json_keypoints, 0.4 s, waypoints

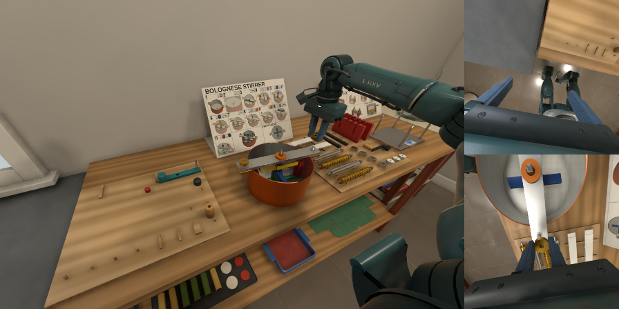R 472 -504 176, -1 0 -100, 100 3 -1, 26. L 291 248 310, 0 0 -100, 0 -100 0, 110. Base. Head -24 36. Camera 109 -36 478, 74 -33 -59, -41 -91 0
{"right": {"points": [473.2, -504.2, 296.2, 449.1, -504.9, 176.5, 495.2, -503.6, 176.0]}, "left": {"points": [290.6, 248.3, 430.5, 290.6, 183.2, 310.5, 290.6, 313.2, 310.4]}, "base": [0.0, 0.0, 0.000], "head": [-0.419, 0.630]}

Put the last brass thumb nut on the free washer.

{"right": {"points": [474.5, -504.0, 296.1, 460.8, -516.9, 176.2, 486.3, -491.5, 176.0]}, "left": {"points": [290.7, 248.3, 430.4, 290.6, 183.3, 310.4, 290.7, 313.3, 310.3]}, "base": [-0.1, 0.1, 0.000], "head": [-0.421, 0.630]}
